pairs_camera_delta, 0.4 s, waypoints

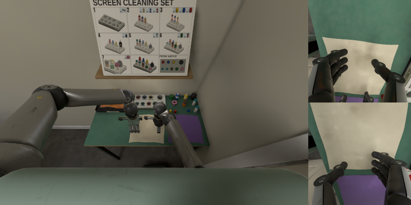R 31 172 788, 0 58 81, 1 -81 58, 60, tips 0 -40 145, 23 38 146, 0 38 147, -23 37 146. L -130 168 790, 0 58 81, 1 -81 58, 59, tips 0 39 145, 23 -38 147, 0 -38 147, -23 -38 147. Base. Head 0 54. Camera 787, 0 -58 -81

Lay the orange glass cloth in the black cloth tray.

R: position x=+0 y=+0 z=+0 rotation rx=+0.1 ry=-0.2 rz=+0.1 thumb thumb_x=+0 thumb_y=+0 thumb_z=+0 ring ring_x=+0 ring_y=+0 ring_z=+0 | L: position x=-19 y=-28 z=+1 rotation rx=+0.1 ry=+0.2 rz=-0.1 grip=-15 thumb thumb_x=+0 thumb_y=-9 thumb_z=+0 index index_x=+0 index_y=+9 index_z=+0 middle middle_x=+0 middle_y=+9 middle_z=+0 ring ring_x=+0 ring_y=+9 ring_z=+0
